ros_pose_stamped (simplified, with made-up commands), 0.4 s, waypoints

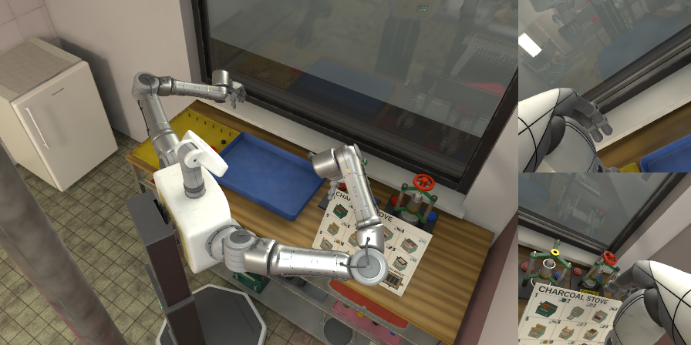R 533 -171 1256, 0 -1 -100, 100 0 0, 104, tips 9 -10 133, 25 112 135, 6 113 135, -11 113 131. L 537 647 1083, 0 0 -100, -85 -53 0, 43, tips 14 -21 134, 26 -80 136, 6 -80 136, -11 -43 71. Base. Camera -197 -869 2407, 33 59 -74, 87 -50 -1
right_pose: {position: {x: 0.5330, y: -0.1713, z: 1.2555}, orientation: {x: 0.707, y: 0.707, z: -0.003, w: 0.001}}
right_gripper: {position: 0.1037}
right_thumb: {thumb_x: 0.0088, thumb_y: -0.0100, thumb_z: 0.1331}
right_index: {index_x: 0.0249, index_y: 0.1123, index_z: 0.1349}
right_middle: {middle_x: 0.0065, middle_y: 0.1127, middle_z: 0.1353}
right_ring: {ring_x: -0.0113, ring_y: 0.1131, ring_z: 0.1313}
left_pose: {position: {x: 0.5372, y: 0.6474, z: 1.0827}, orientation: {x: -0.876, y: 0.483, z: 0.000, w: 0.000}}
left_gripper: {position: 0.0429}
left_thumb: {thumb_x: 0.0137, thumb_y: -0.0210, thumb_z: 0.1341}
left_index: {index_x: 0.0259, index_y: -0.0800, index_z: 0.1355}
left_middle: {middle_x: 0.0064, middle_y: -0.0801, middle_z: 0.1357}
left_ring: {ring_x: -0.0111, ring_y: -0.0429, ring_z: 0.0714}
base: {forward: 0.0000, left: 0.0000, turn_left: 0.000}

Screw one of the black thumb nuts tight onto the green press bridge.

right_pose: {position: {x: 0.5323, y: -0.1753, z: 1.2554}, orientation: {x: 0.707, y: 0.707, z: -0.001, w: 0.000}}
right_thumb: {thumb_x: 0.0088, thumb_y: -0.0099, thumb_z: 0.1331}
right_middle: {middle_x: 0.0065, middle_y: 0.1127, middle_z: 0.1354}
right_ring: {ring_x: -0.0114, ring_y: 0.1130, ring_z: 0.1314}
left_pose: {position: {x: 0.5365, y: 0.6441, z: 1.0853}, orientation: {x: -0.876, y: 0.483, z: 0.001, w: 0.002}}
left_gripper: {position: 0.0432}
left_thumb: {thumb_x: 0.0139, thumb_y: -0.0211, thumb_z: 0.1336}
left_index: {index_x: 0.0259, index_y: -0.0802, index_z: 0.1356}
left_middle: {middle_x: 0.0064, middle_y: -0.0800, middle_z: 0.1357}
left_ring: {ring_x: -0.0111, ring_y: -0.0428, ring_z: 0.0714}
base: {forward: -0.0007, left: 0.0244, turn_left: 0.098}
